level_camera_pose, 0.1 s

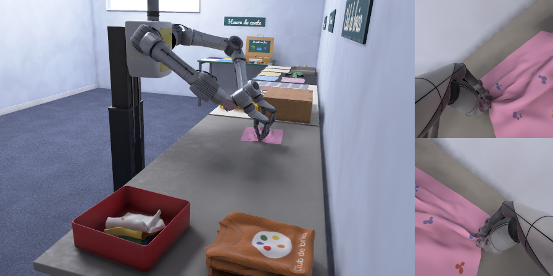R 295 556 1654, 1 100 -1, 95 -1 -32, 0, tips 17 43 134, 26 53 136, 6 55 135, -12 52 131. L 366 556 1868, 1 100 0, -95 1 32, 0, tips 17 -43 134, 26 -54 136, 6 -53 135, -11 -51 132. Base. Camera 586, 1 33 94, 100 -3 0
R574639663501600499595499468000t500500500i500500500m500500500r500500500 L592639717501600500405501532000t500500500i500500500m500500500r500500500 B500500500

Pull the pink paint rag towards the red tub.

R574637663501600499595499468000t504533484i493480491m499492496 L592637717t504468484i493519491m499508496
